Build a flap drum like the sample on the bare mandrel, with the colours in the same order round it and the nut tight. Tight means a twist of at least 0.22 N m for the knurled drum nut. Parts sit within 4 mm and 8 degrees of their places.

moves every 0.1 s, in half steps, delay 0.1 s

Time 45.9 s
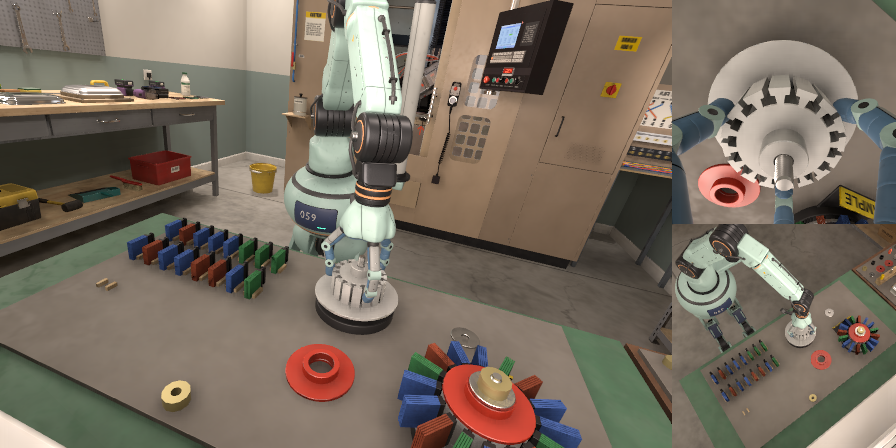C524 R519582384501600500595499469092t500445646i547527647m453527647e505464450

Rt500509499i488493499m512493499
R500498500t500499500i501500500m499500500
Rt500497500i503501500m497501500
Rt500495500i504502500m496502500
Rt500493500i506504500m493504500
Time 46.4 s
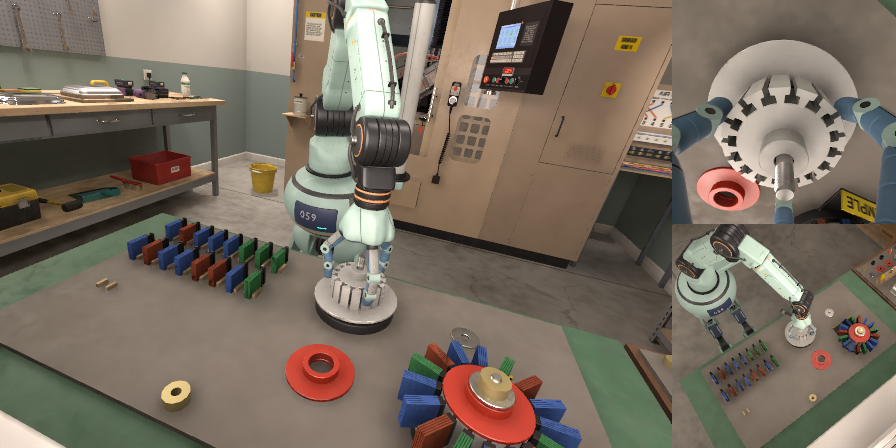C524 R518583384501600500595499469098t500442646i549528647m451528647e505464449

Rm495504500
Rt500497500i503502500m497502500
Rt500501500
Rt500501500
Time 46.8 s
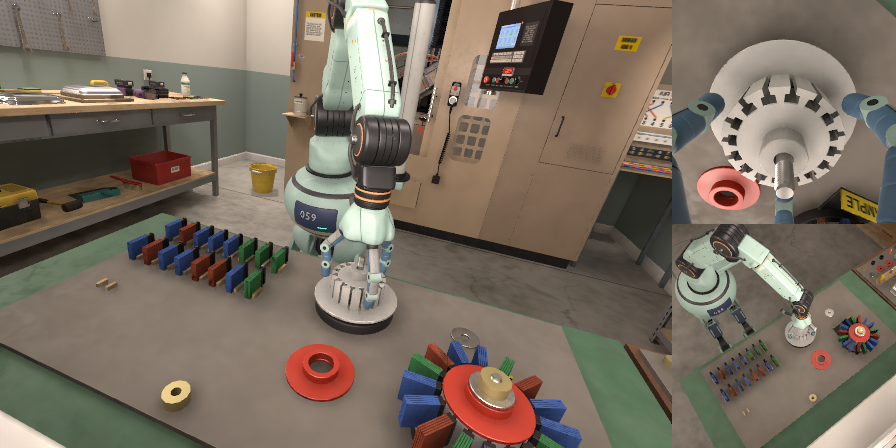C524 R518583384501600500595499469109t500437646i554531647m446531647e505464449

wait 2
R500498500
R500488500
R500476500
R500466500
R500464500
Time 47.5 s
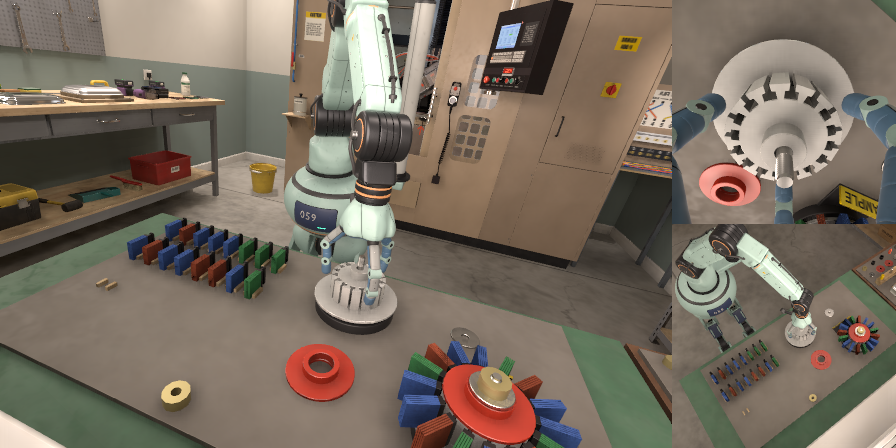C524 R518580384501600500595499468109t500437646i554531647m446531647e505463450

R500476500
hold
hold
hold
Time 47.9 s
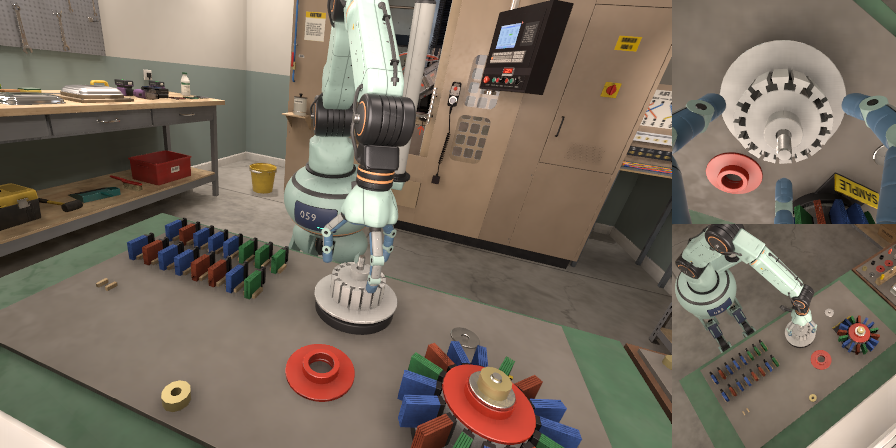C524 R518575384501600500595499468109t500437646i554531647m446531647e505461453

R476500504t500512500i490494500m510494500
R449498507
R428498508i490494500m510494500
R416500507t500505500i490494500m510494500
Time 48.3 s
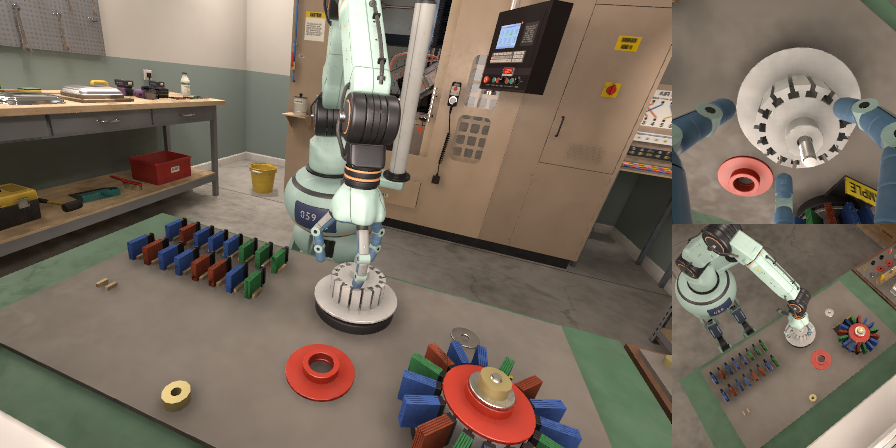C524 R511575385501600500595499468090t500447646i546527647m454527647e502460453

R411504510501502501500t500503500i490494500m510494500
R413504510t500504500i490494500m510494500
R413506510t500510500i489494500m511494500
R412508509t500512500i489494500m511494500
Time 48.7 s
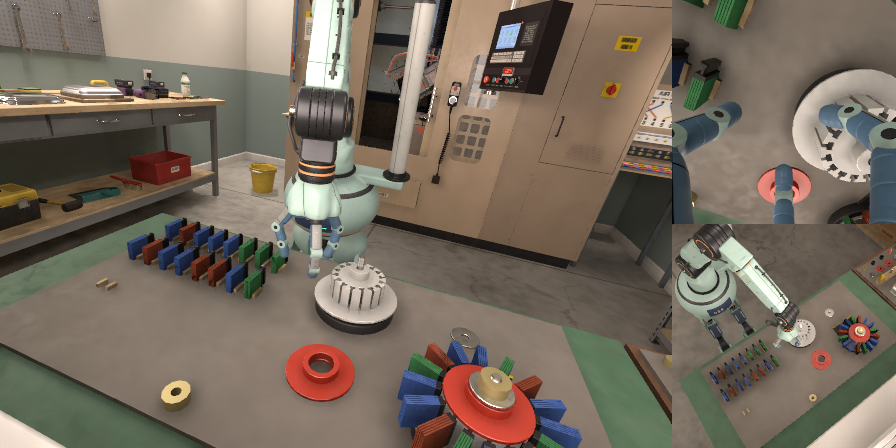C524 R492576387501600500595500468070t500452646i536520647m464520647e495459454

R415512509499500501500t500512500i489494500m511494500
R413512510499502501500t500512500i490495500m510495500
R413512510t500512500i495497500m505497500
R419512507t500503500i498499499m502499499
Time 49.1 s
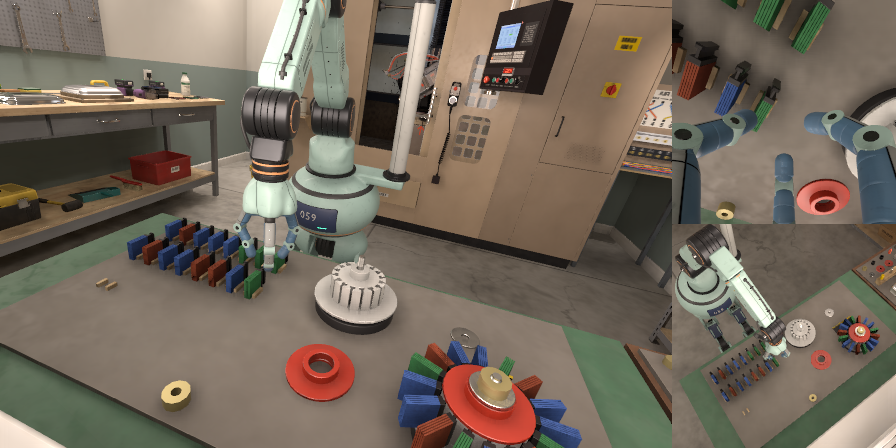C524 R473578389500600500594499467042t500467647i523514647m477514647e487460455

R438510507t500508497i488493495m512493495
R460506504t500504500i499499500m501499500
R480502502t500510497i489494496m511494496
Rt500518492i480488488m520488488
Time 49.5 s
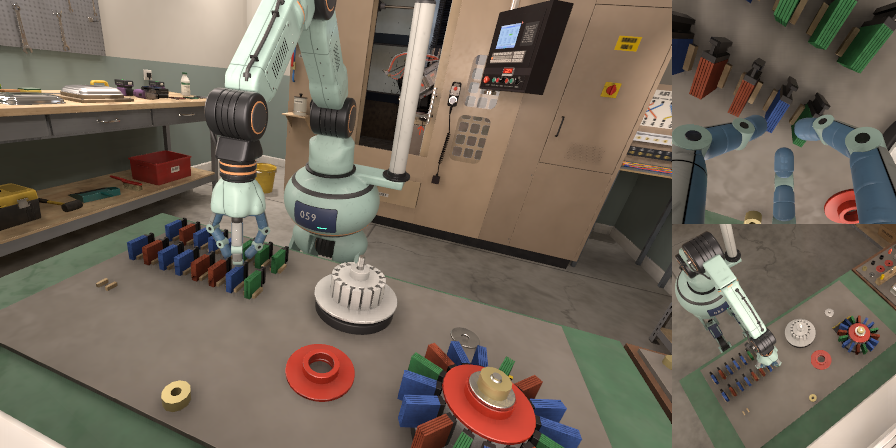C524 R461580390500600500594500467026t500476645i517510645m483510645e480462454

Rt500499501i504502501m496502501
hold
R500504500i514509507m486509507
R500520500t500496502
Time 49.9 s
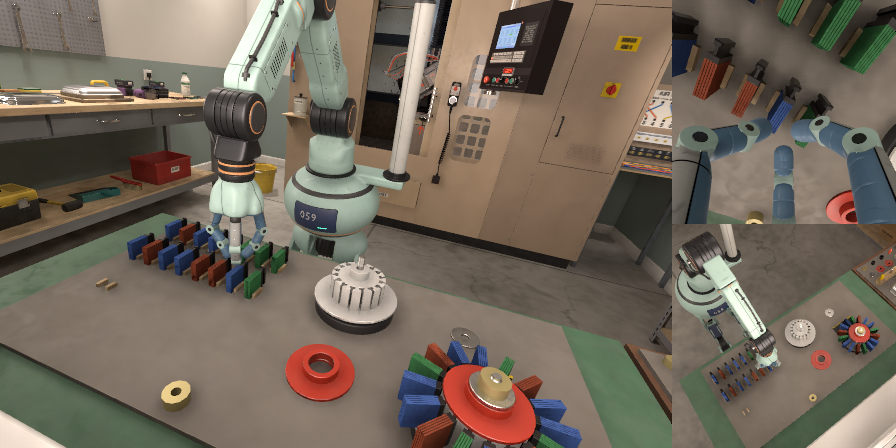C524 R461580390500600500594500467028t500476646i519510645m481510645e480462454

R499536501t500504500i498499501m502499501
R499538501500502500500t500505500
R499532501t500505500i496498500m504498500
R499520501t500504500i496498500m504498500
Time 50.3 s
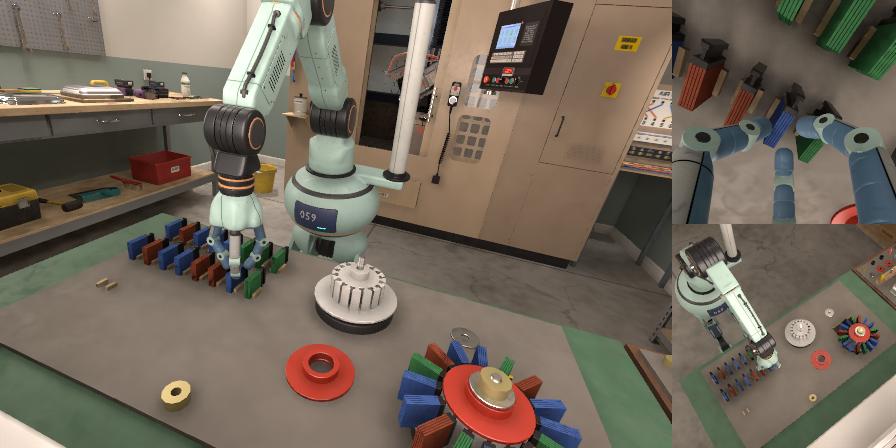C524 R461587390500600500594500466025t500480646i518510646m482510646e479465452

Rt500504500i496498500m504498500
Rt500505500i496498500m504498500
Rt500499500i496497500m504497500
Rt500499500i500499500m505497500
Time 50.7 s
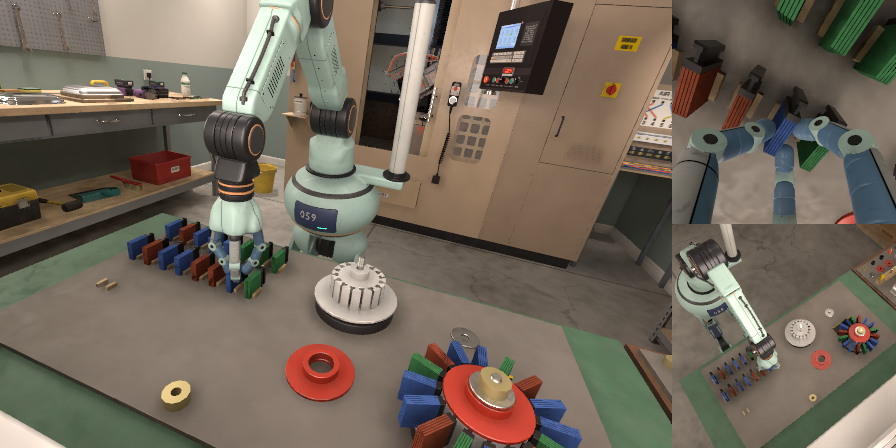C524 R461588391500600500594500466017t500483647i514509647m486509647e479466451

Rm505496500
R500496500m505496500
R500482500t500502499i498499499m502498499
R503464500t500514494i484491491m515491490
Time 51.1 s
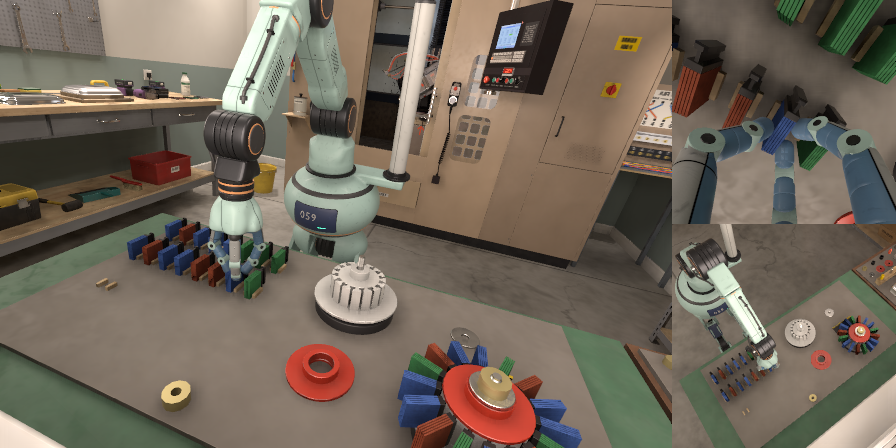C524 R461588391500600500594500466016t500481647i514508647m490506648e479466451

R516438493500494500500t500525486i471483479m527484477
R537422484501486501500t500531479i467480470m533479467
R569438471501482501500i473481475m528479471
R595464460501478501500t500529481i472481473m529480470
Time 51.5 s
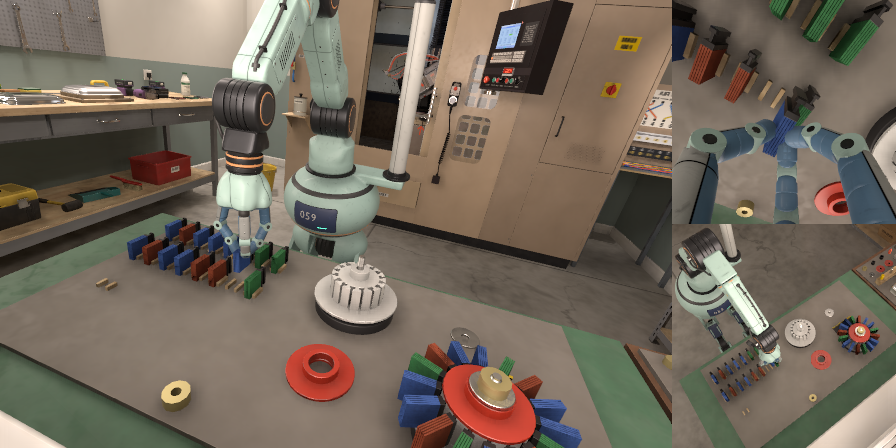C524 R469573387499600500597501474005t500485645i506506643m496506644e485459456

R605478454501478501500
R605480454501478501500
R607480454501476501500
R606480455501476501500
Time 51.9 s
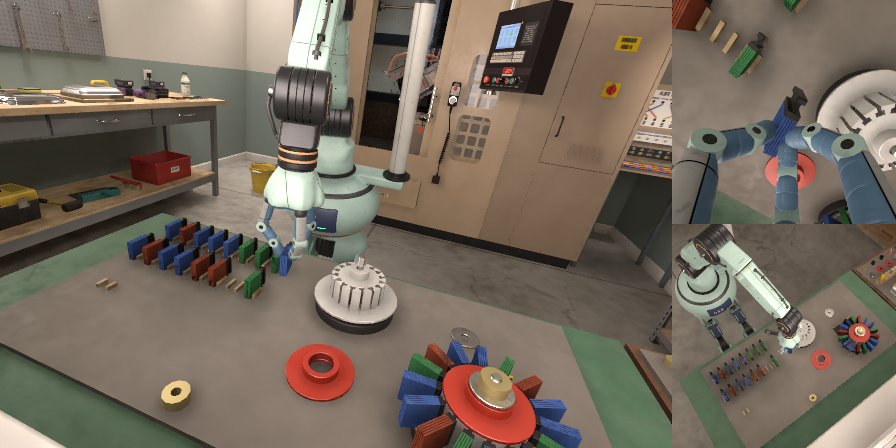C524 R489569378497600501599503489005t500485645i506506643m496507644e492461453

R606480455500478500500
R605482456500478500500
R596496459500480500500
R583512466500482500500
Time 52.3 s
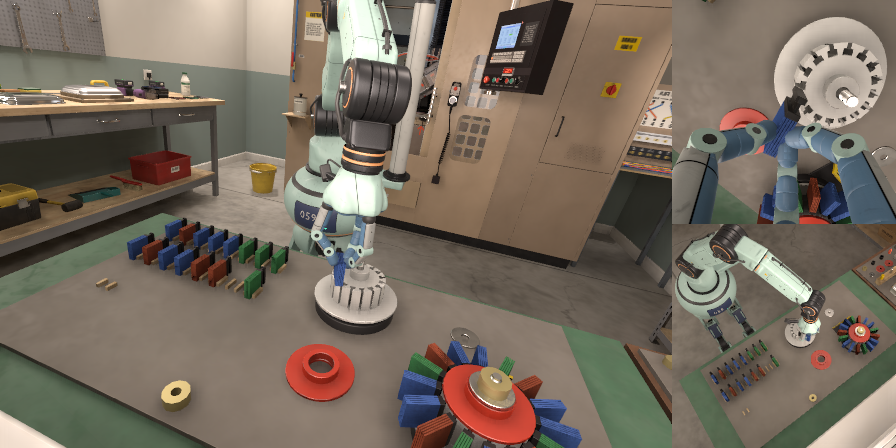C524 R512565369496600501600504506005t500485645i506506643m496507644e502466448

R552522479500488500500
R520522492
R501512499
hold
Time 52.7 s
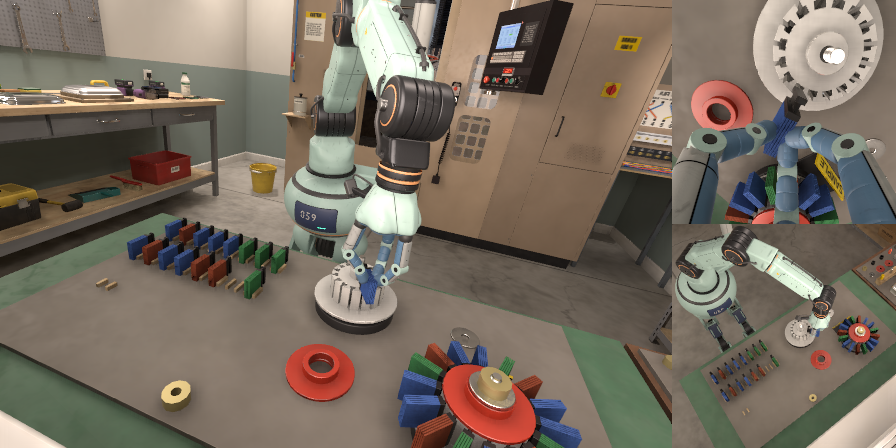C524 R521569365496600501599504513005t500485645i506506643m496507644e509473443

hold
hold
R501504499501504499500
R502508496503506497500
R500510497504504499500
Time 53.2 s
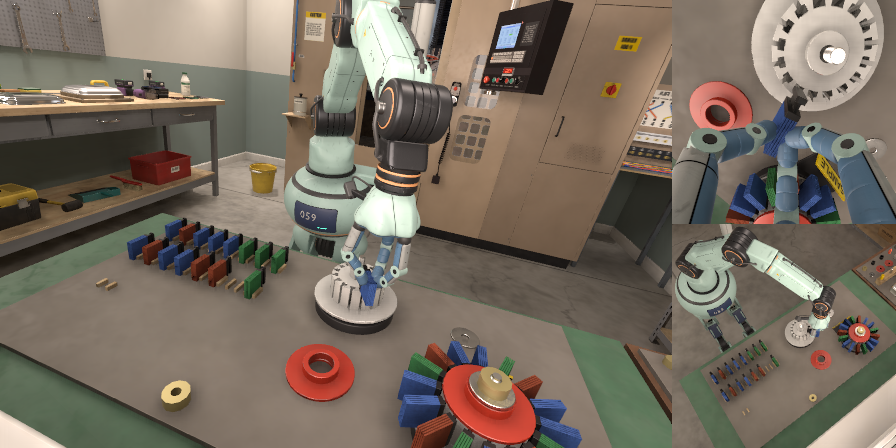C524 R521570364497600502599503510005t500485645i506506643m496507644e508474442

R500508500
R500512500
R500514500
R500510500
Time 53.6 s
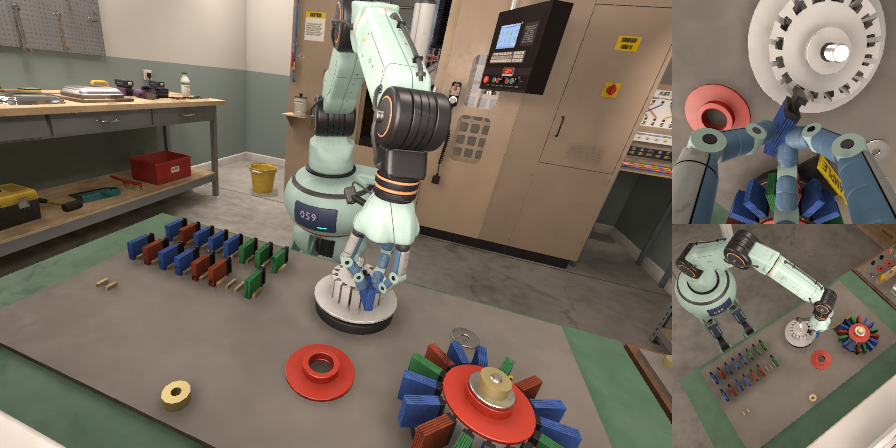C524 R521572364497600503599503510005t500485645i506506643m496507644e509475441

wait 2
R500500500
R500502500
R500514500500502500500
R500526500
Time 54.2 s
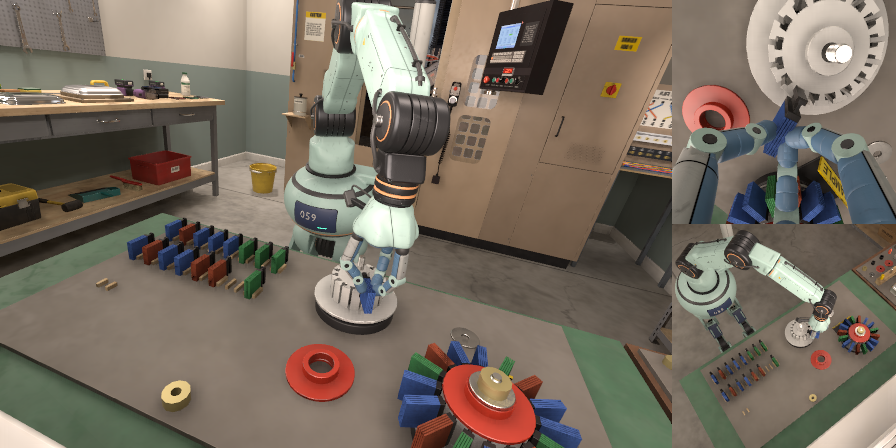C524 R521573364497600503599503510005t500485645i506506643m496507644e509476440

R500532500500502500500
R500532500500502500500t500522487i478485481m523483479
R500524500t500508497i492494495m509494495
R500514500t500499500i501500500m499500500
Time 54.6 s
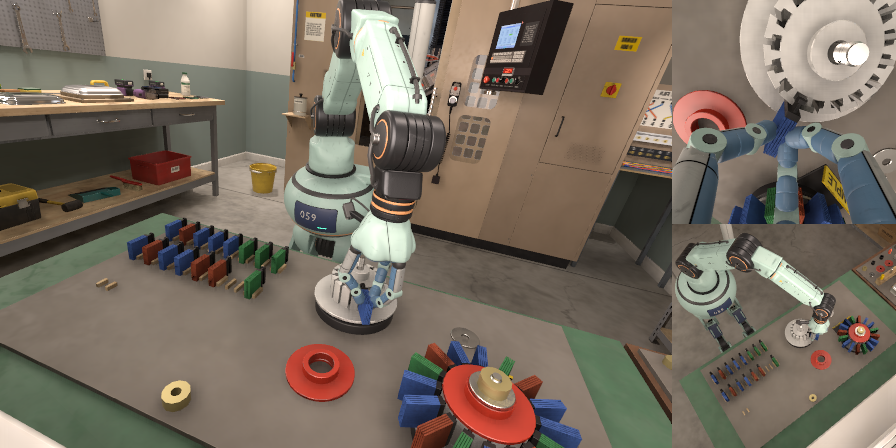C524 R521580364497600503600503508005t500485645i506506643m496507644e509479439

R500506500t500497500i503502500m497502500
Rt500497499i503502499m497502499
Ri502501500
hold
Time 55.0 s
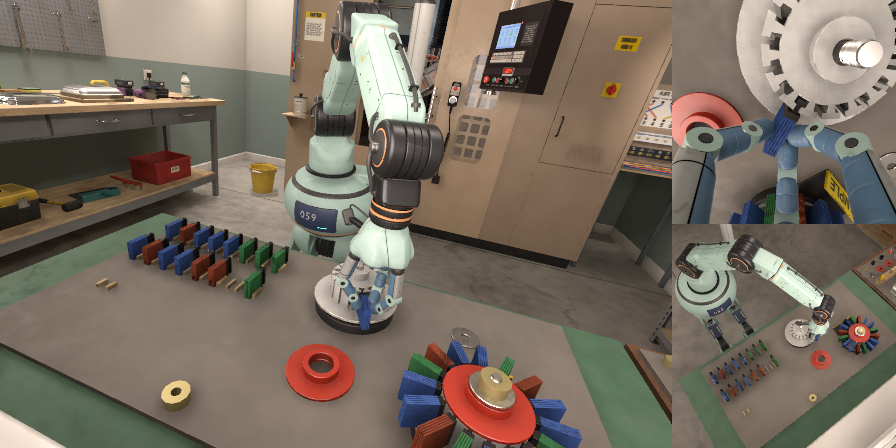C524 R521581364497600503600503508011t500481646i508508643m493508645e509479439

R501500501i503501501m495502501
Rt500500501i505501502m493502502
Ri506501502m492501502
R500490500i506501502
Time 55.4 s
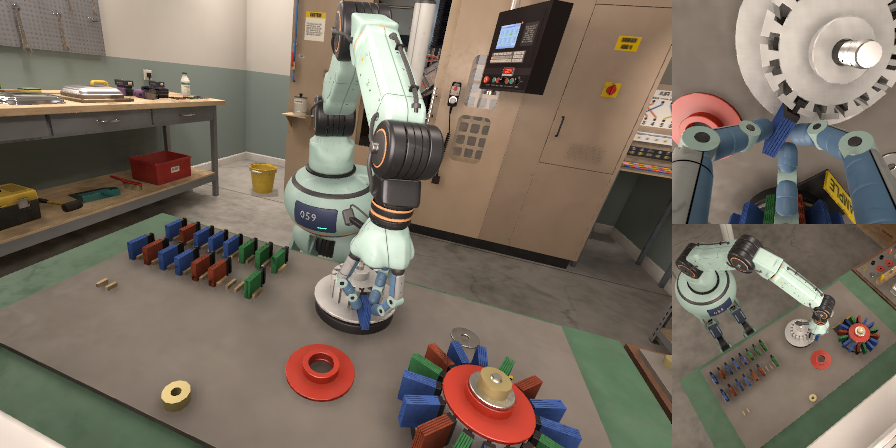C524 R521581365497600503600503508018t500480646i512509645m488510645e509479439

R500468500t500499501m496500501
R490446504500502500500t500496501i506503501m494502501
R470434512500506500500
R441444525501510499500
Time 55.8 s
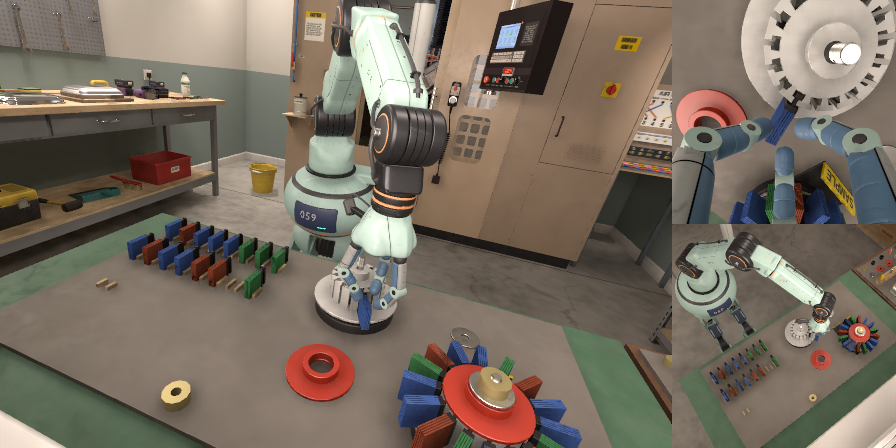C524 R521575365497600503600503508024t500479647i517510646m483510646e508476441

R413472536499514499500t500498500
R397498542499518499500
R395512544500520500500
R397518545500518500500
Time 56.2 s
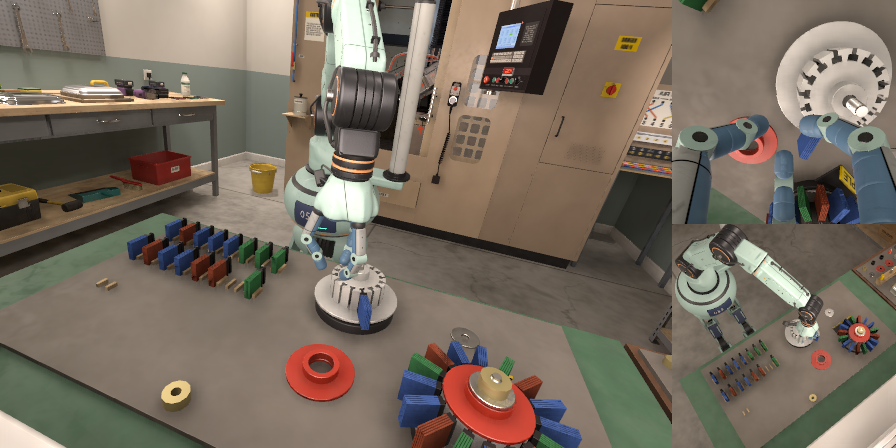C524 R504568372498600502600502497032t500476647i521512646m479512647e500466448

R397518545499518499500
R394520545499518499500
R395518544499518501500
R394520545499518501500
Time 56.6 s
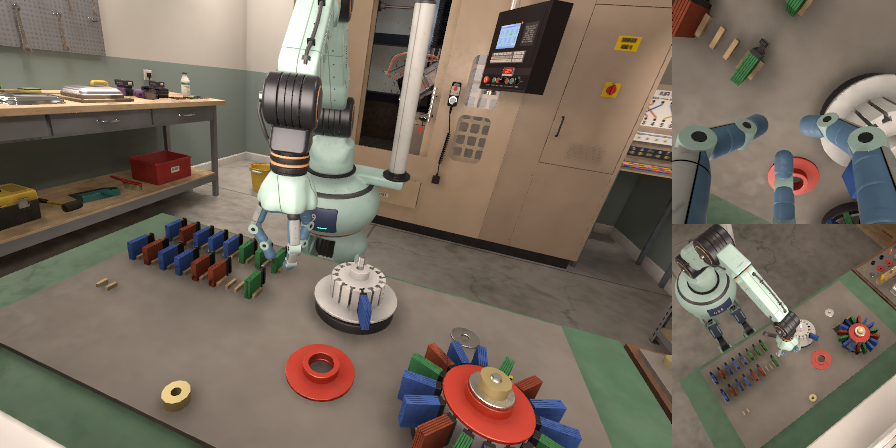C524 R481572382500600501599500484032t500475647i521512646m479512647e489462453

R395518544500518500500
R404518541500516500500
R420520534499514501500
R446520524499510501500
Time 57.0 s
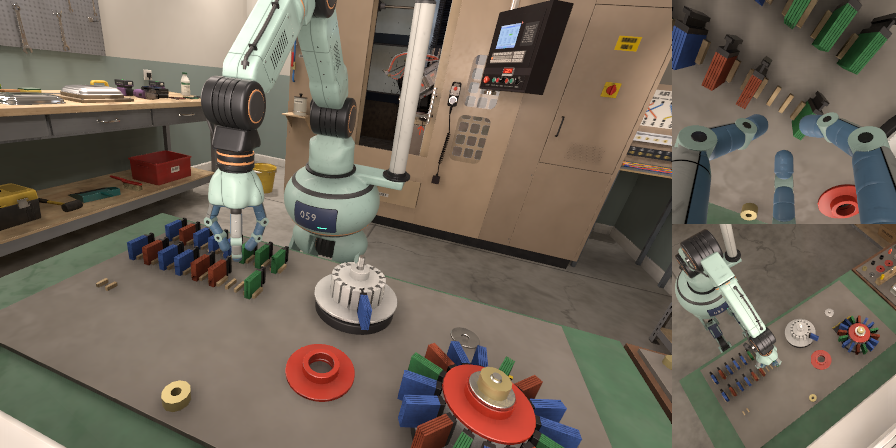C524 R459576391500600501596500471032t500475647i521512646m479512647e480460456

R474516511
R494510503
hold
hold
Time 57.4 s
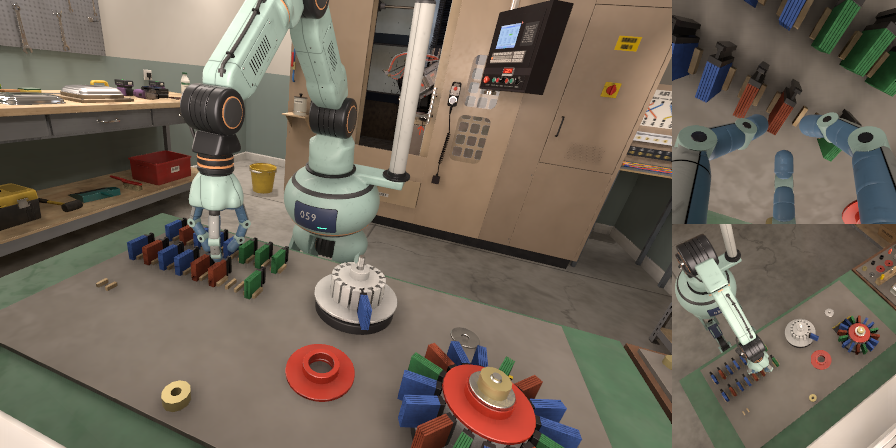C524 R451580394500600500594500467032t500475647i521512646m479512647e476461456

hold
R499520499
R499538499t500506500i496497500m505497500
R499542499500502500500
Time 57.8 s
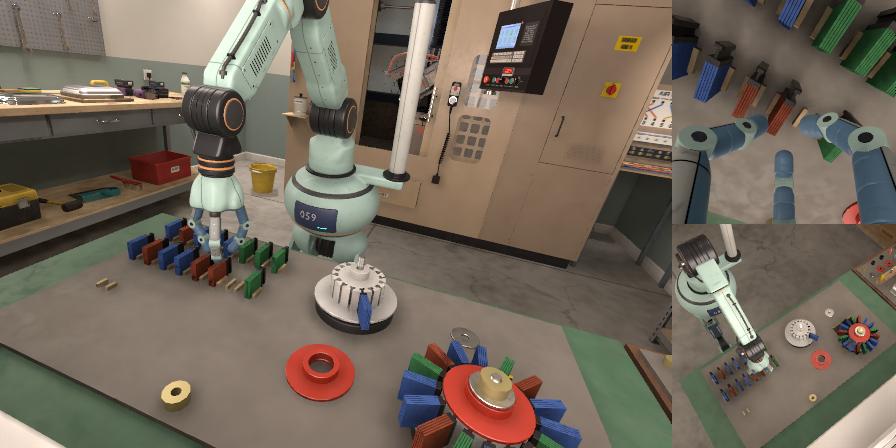C524 R451581394500600500594500467032t500475647i521512646m479512647e476462456

R500532497t500506500m505497500
R500520500t500506500i496498500m505497500
Rt500506500i496498500m505497500
Rt500504500i496498500m505497500
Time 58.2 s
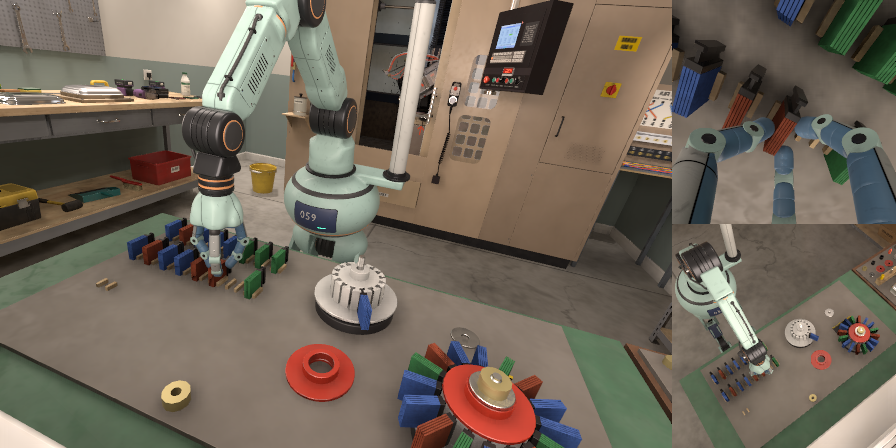C524 R451588394500600500594500466019t500483647i516509647m485509647e475466452

Rt500500499i500499500m506496499
Rt500504498i498498499m503497498
Rt500516493i485490491m516490490
R500496500t500527485i472483479m527483478
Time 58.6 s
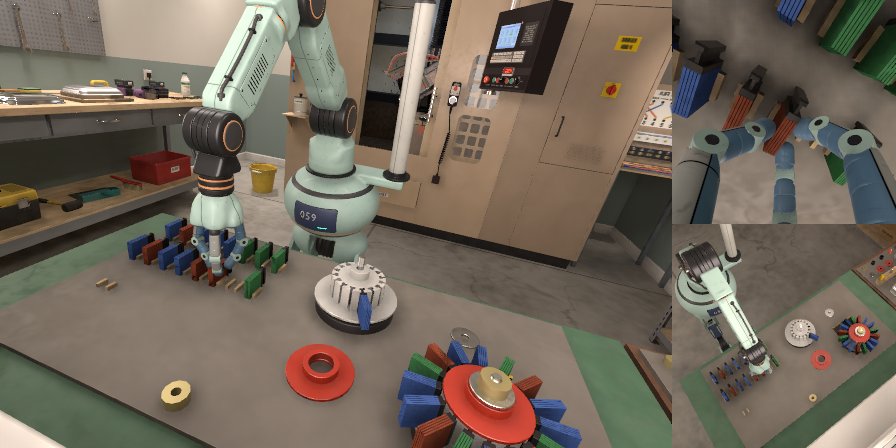C524 R451588394500600500594500466016t500483647i515509647m488508647e475466452

R500482500t500533478i466479470m534478468
R506466497500498500500t500533477i474480475m526478474
R537454487500488500500i476480477m525478475
R569450477500476500500t500531479i473480474
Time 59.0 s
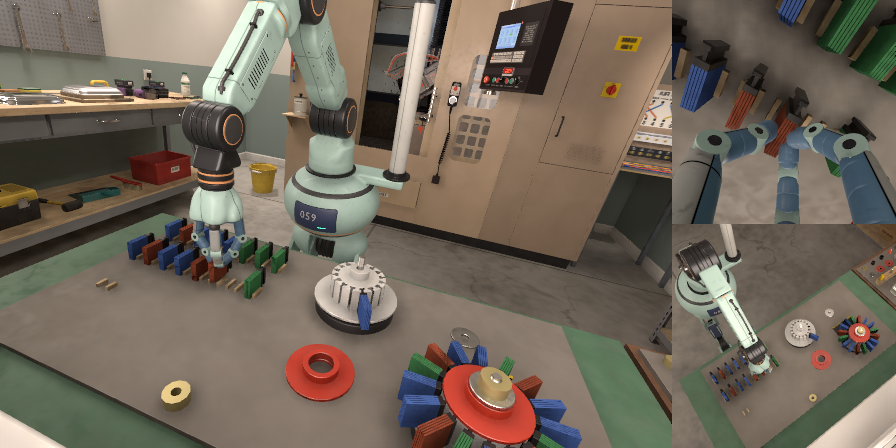C524 R452585394500600500594500466006t500486647i506508643m495508644e475464454

R590454470501470501500m524477475
R602460465501468501500
R606470464503466500500
R606476464503466500500m528479472
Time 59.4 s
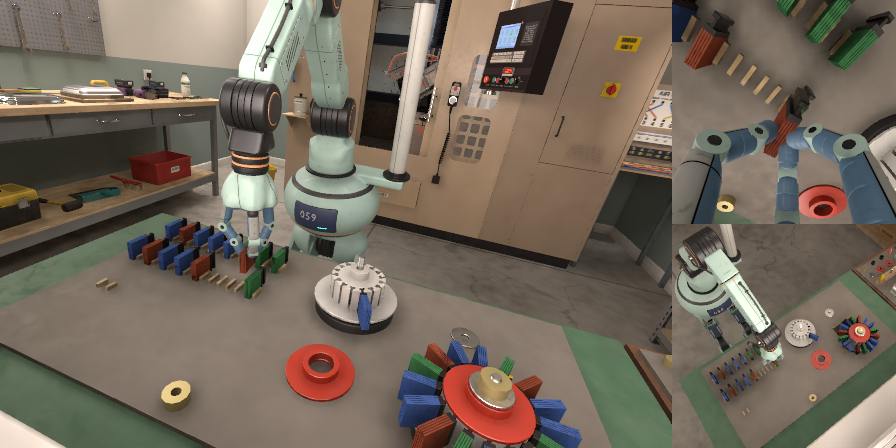C524 R470575388499600500599501486005t500486647i506508643m495508644e485460455

R607476462500466500500
R607476462500466500500
R607478462500466500500
R607478462500466500500
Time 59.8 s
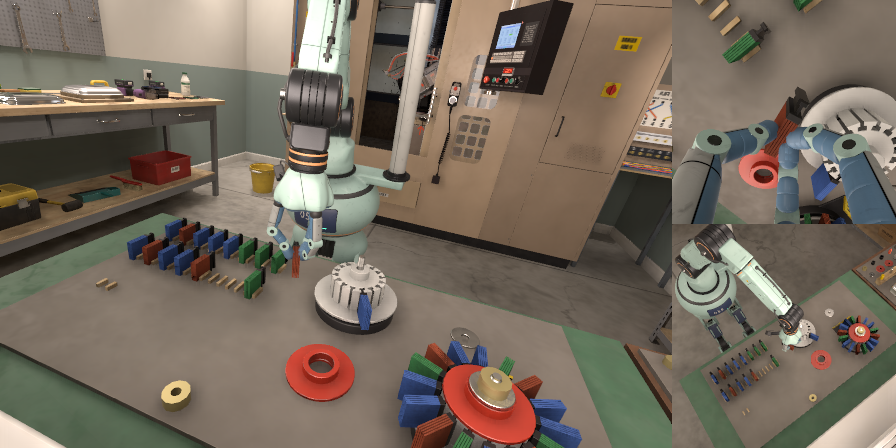C524 R496569378497600501599503515005t500486646i506508643m495508644e497462452

R609478464500466500500
R607484462500466500500
R599500465500468500500
R581516473500474500500
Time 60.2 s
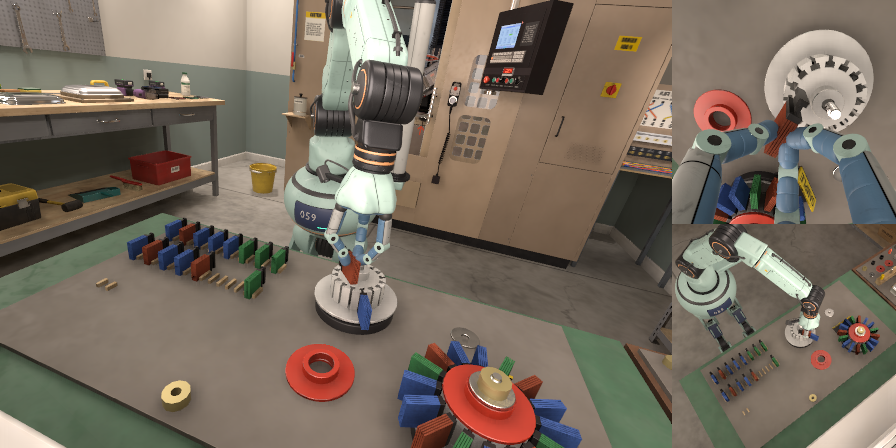C524 R516565371496600500593503537005t500486646i506508643m495508644e505465448

R553522483500484500500
R520520492499494499500
R503510497499498499500
R499502501
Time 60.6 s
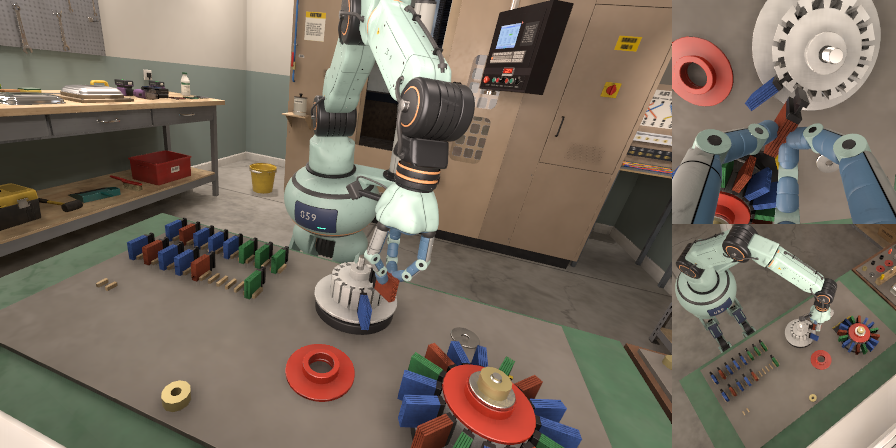C524 R528569367496600500587504549005t500486646i506508643m495508644e512471444

hold
hold
R500504500496500498500
R500508500493502498500
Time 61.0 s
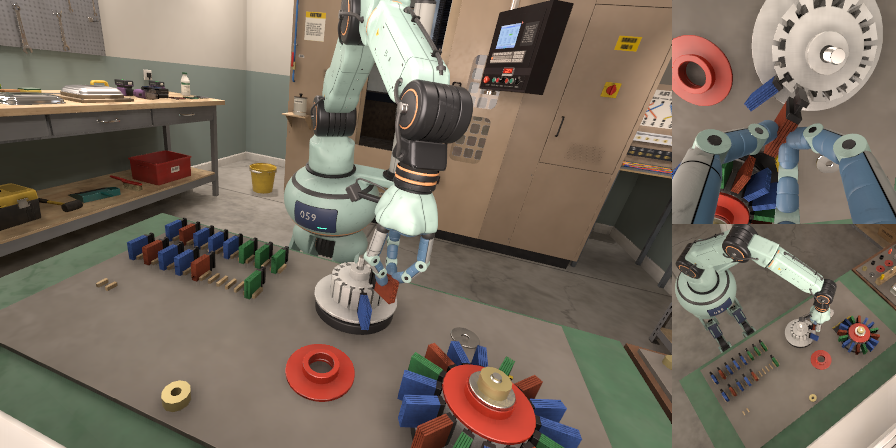C524 R528569367496600500587503549005t500486646i506508643m495508644e511471444

R500508500
R499508499
R500512500
R500516500
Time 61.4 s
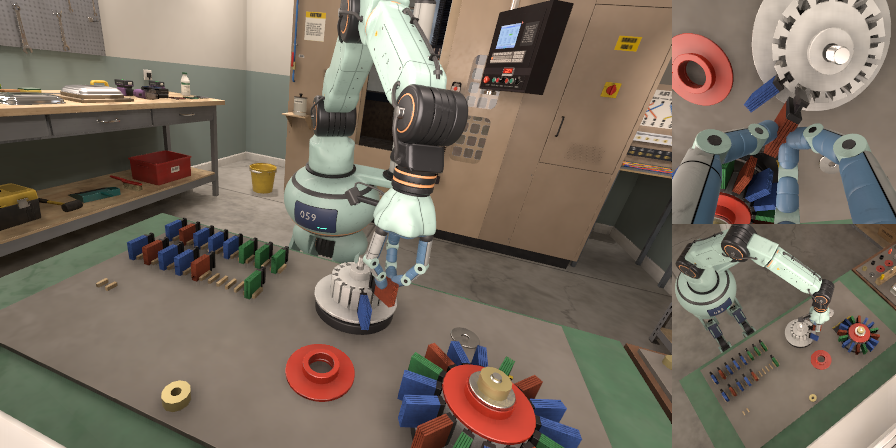C524 R528571367497600497587504548005t500486646i506508643m495508644e511471445

hold
hold
hold
R500514500
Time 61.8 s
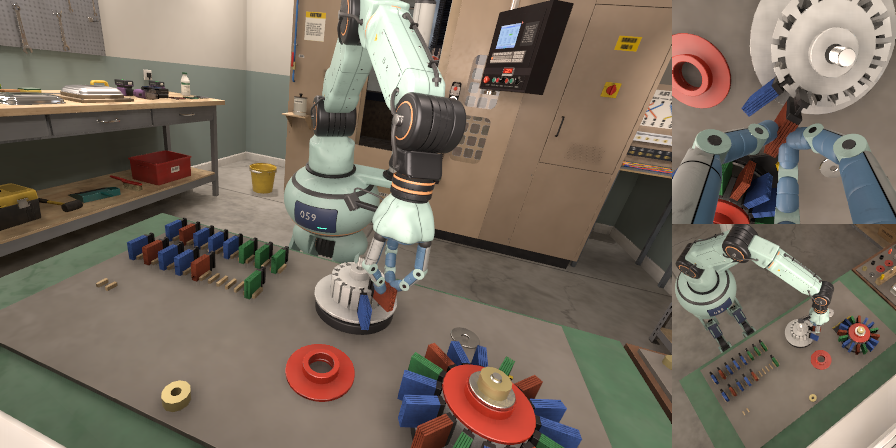C524 R528573367497600497588504548005t500486646i506508643m495508644e511471444

R500528500501502501500
R500534500
R500532500t500524485i479484482m522483480
R500524500500502500500t500509496i492494495m508494495
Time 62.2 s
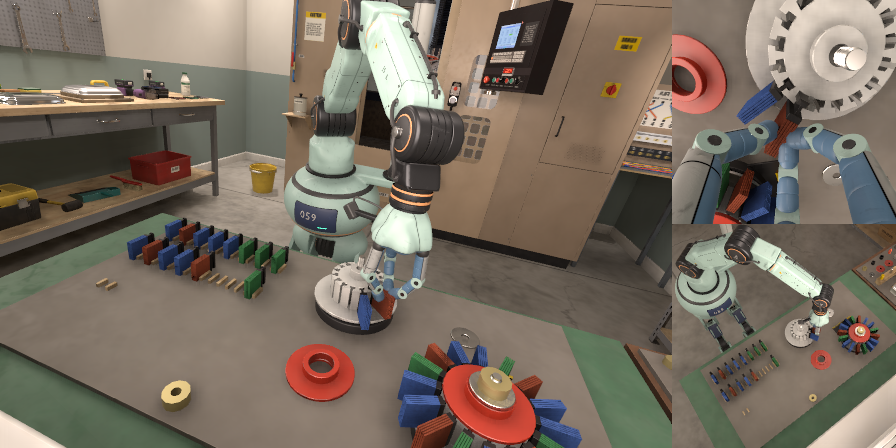C524 R528578367496600498588504548005t500486646i506508643m495508644e512474443

R500516500t500499500i501500500m499500500
Rt500497500i503502500m497502500
R501502501t500495500i504502500m496502500
Rt500495499i506501501m492502501
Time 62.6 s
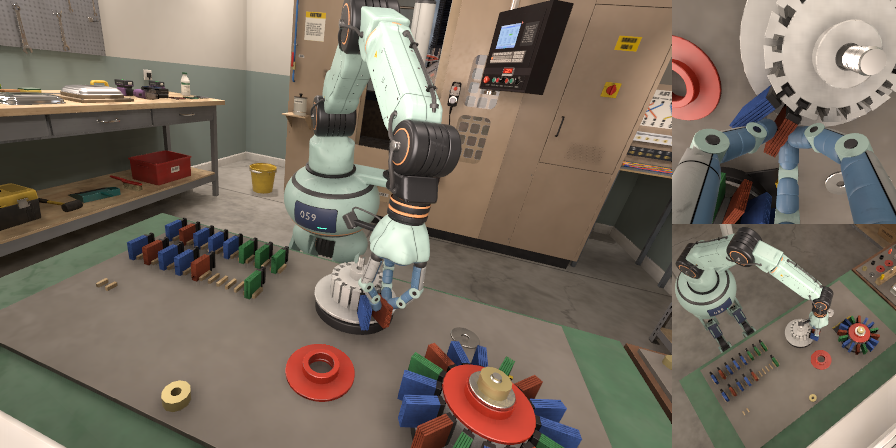C524 R528581367496600498588504547011t500483647i508509643m493509644e512475441

Ri507501502m491501502
Rt500499500i507501503
Rm495500501
R500494500i504500502m497500501
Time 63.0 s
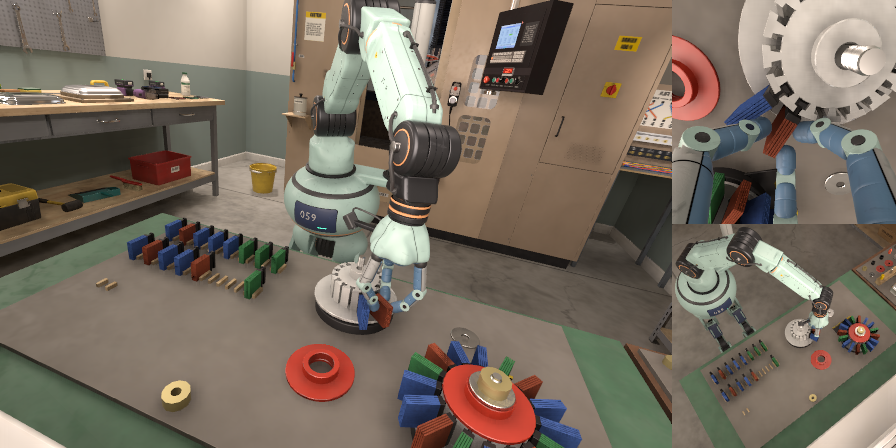C524 R528581367496600498588504547021t500479646i514510645m485510646e512476441

R500472500i504500501
R494448503500502500500t500496500i506502501m496502501
R469430510500514500500i504502500
R437424521501528499500
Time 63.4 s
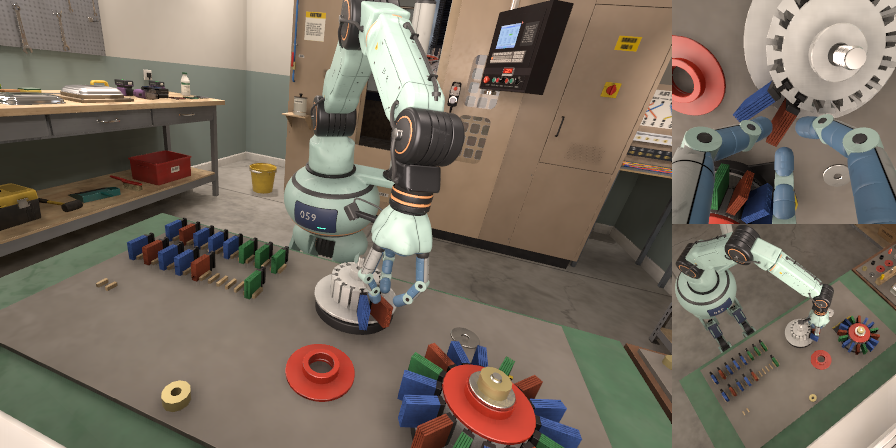C524 R528576367496600498589504546026t500479647i518511647m482511646e512473443

R410450530500538497500
R394486536501544499500
R390516538503546497500
R388534539501544499500
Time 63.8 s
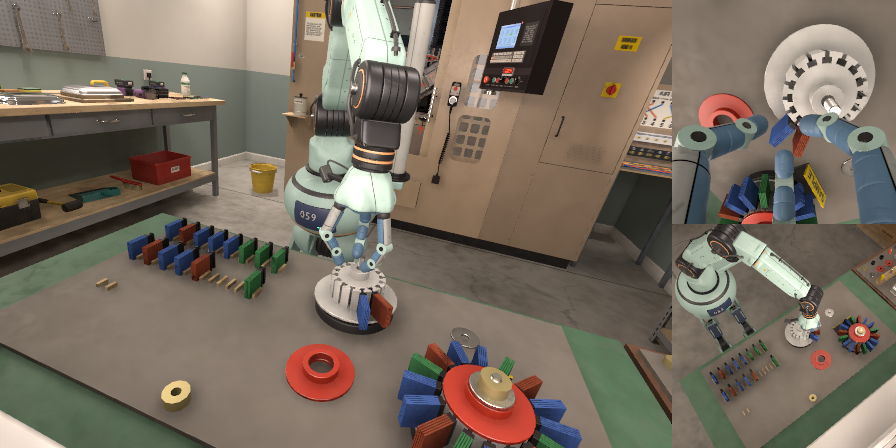C524 R510565373497600499598503522032t500476647i521512647m480512647e502463451

R391542539501542499500
R393542538501544499500
R396542535500542500500
R404538533500538500500
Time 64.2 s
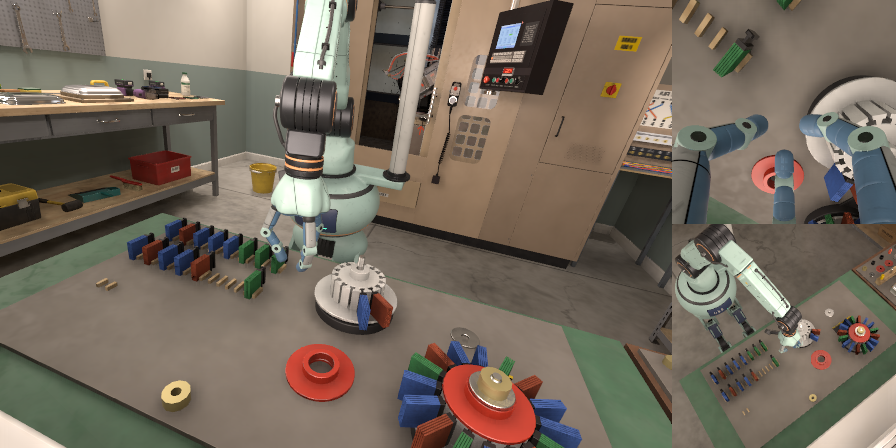C524 R486573382499600500599501488032t500476647i521512647m480512647e492461453

R430528525500528500500
R461516514500516500500
R484506507
R494502503500502500500
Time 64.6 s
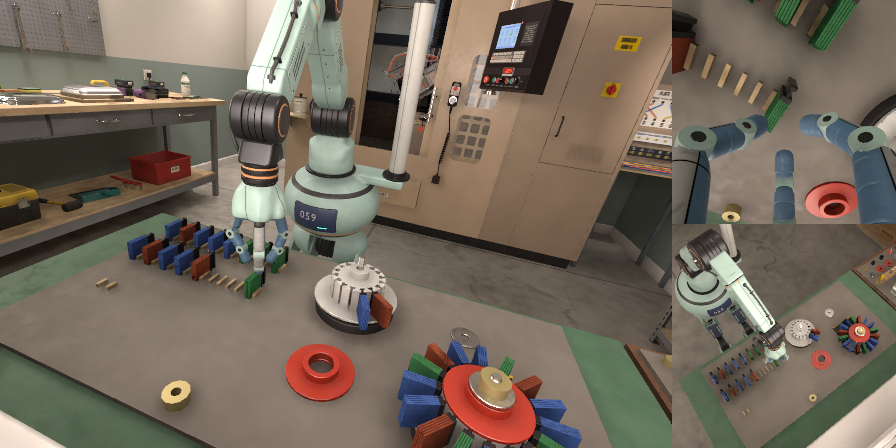C524 R471580387500600500595500467032t500476647i521512647m480512647e484462453

hold
hold
R501518499
R500536497t500505500i496497500m505497500
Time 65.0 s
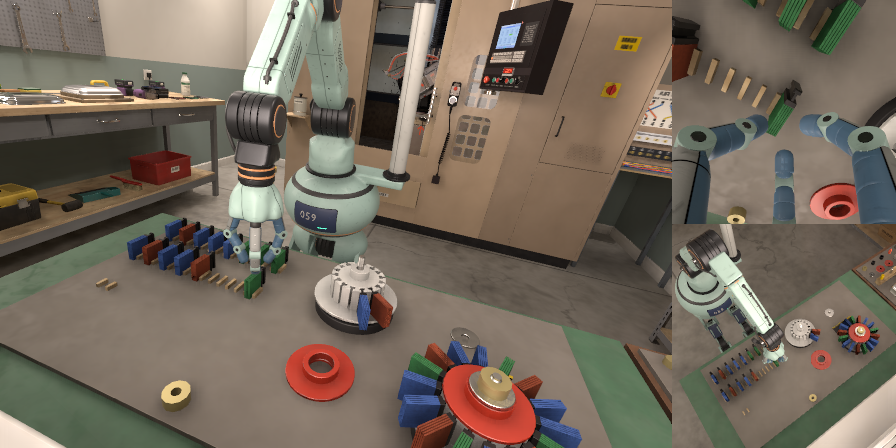C524 R470580388500600500594500466032t500476647i521512647m480512647e484462453

R500542497
R499534499t500505500i495497500m505497500
R500520500499502501500t500505500i495498500m505497500
Rt500505500i495498500m505497500
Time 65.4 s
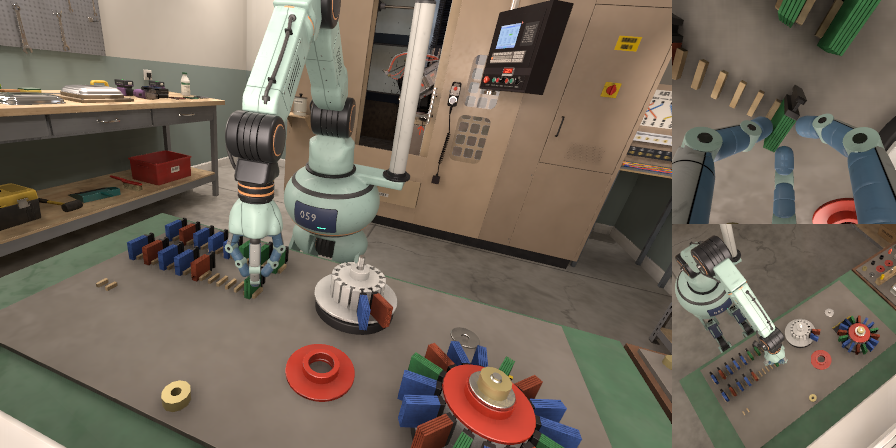C524 R470588387500600500594500466022t500481647i517509647m484509647e483466449

R500500500500500500500t500505500i495497500m505497500
Rt500500499i495497500m501499499
R500500500i495496499
Rt500500499i494496499
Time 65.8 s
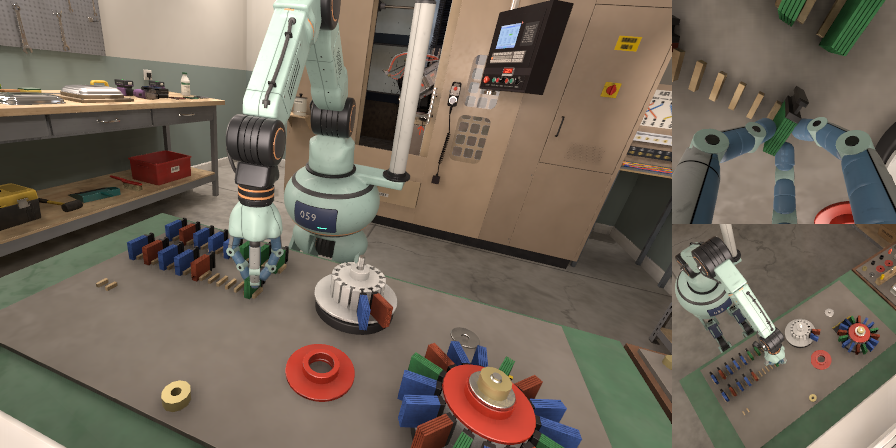C524 R470588387500600500594500466016t500483647i513508648m487508648e483466449

R500496500t500509497i491494495m510493495
R500482500t500522489i479487484m524485484
R507466499500496500500t500531481i469481471m534480471
R540456490500478500500t500532479i472479471m530480472
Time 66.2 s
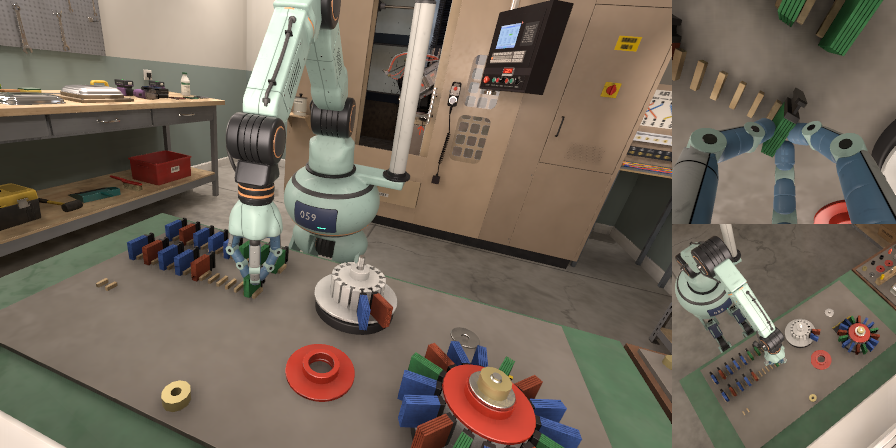C524 R470586387500600500594500466006t500484646i506506645m494506644e484464451

R576450481501460501500i471480471m529480471
R597448477501450501500t500530481
R604446476501444501500
R605444475500442500500
